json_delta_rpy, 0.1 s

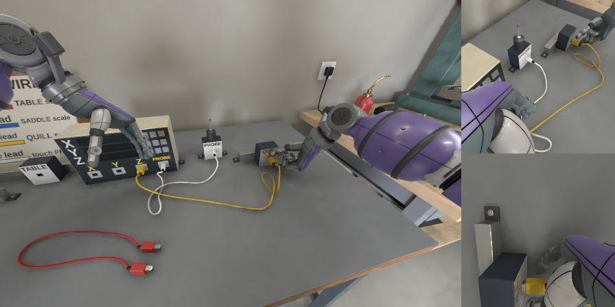R 661 -43 57, 15 94 -32, -3 -32 -95, 13, tips 15 37 124, 21 89 126, 6 40 64, -10 38 58. L 439 286 174, -49 -36 -79, -87 25 42, 96, tips 15 12 123, 21 -106 124, 4 -106 125, -13 -107 122. Base. Camera 205 16 379, 80 15 -58, 19 -98 0

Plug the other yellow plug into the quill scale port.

{"right": {"position": {"x": 0.2, "y": -6.8, "z": 0.0}}}
